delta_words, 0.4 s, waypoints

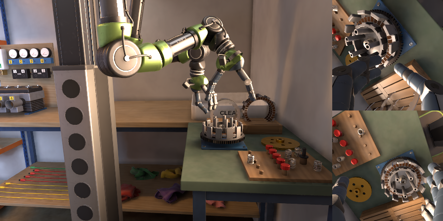R 209 124 801, -1 99 -11, -89 4 45, 126, tips 0 -75 146, 12 74 147, -12 74 147. L 167 197 966, 30 88 -37, -47 47 75, 21, tips 0 20 146, 12 -18 146, -12 -18 146. Base. Camera 1167, -1 20 98, 100 3 0

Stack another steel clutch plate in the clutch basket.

R right 0 tipaway 0t500500500i500500500m500500500 L right 40 up 44 away 65 tipaway 19 cw 22 tipright 5 close 1t500500500i500500500m500500500
